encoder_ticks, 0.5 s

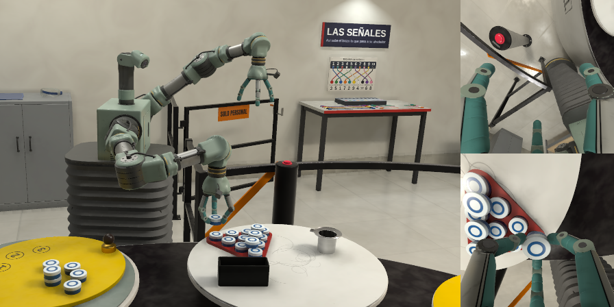R joints 63 78 -52 105 -138 128 4, 400 -483 191, 0 0 -100, -91 42 0, 40, tips 0 -29 146, 23 13 146, -24 14 146. L joints 131 5 -117 40 -101 139 -111, 560 102 500, 0 0 -100, 0 -100 0, 142, tips 0 82 147, 71 -41 147, -71 -41 147. Torso joints 336. Base. Camera 395 -2067 837, 3 97 -26, 100 -2 4
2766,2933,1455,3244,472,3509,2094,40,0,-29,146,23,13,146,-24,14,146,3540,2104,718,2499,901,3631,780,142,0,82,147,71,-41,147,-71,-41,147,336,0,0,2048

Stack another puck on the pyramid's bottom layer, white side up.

2853,2761,1375,3086,391,3525,1960,25,0,-20,143,11,6,141,-12,7,141,3541,2105,720,2504,901,3630,784,142,0,82,147,71,-41,147,-71,-41,147,336,0,0,2048
